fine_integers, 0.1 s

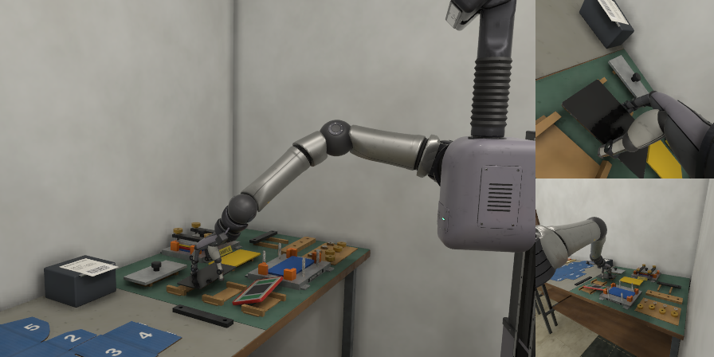R 652 -141 888, 0 -2 -100, 92 -39 1, 69, tips 13 -3 105, 19 79 107, 5 77 105, -8 35 47. Base. Camera 361 1003 1307, 12 -98 -15, -99 -13 2
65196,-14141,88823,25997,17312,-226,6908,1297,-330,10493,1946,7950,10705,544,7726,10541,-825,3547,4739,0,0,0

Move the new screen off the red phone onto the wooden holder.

68959,-14231,88172,25990,17305,-69,5413,1215,438,10617,1959,8185,10598,544,7089,10516,-823,3552,4728,-7,-11,0
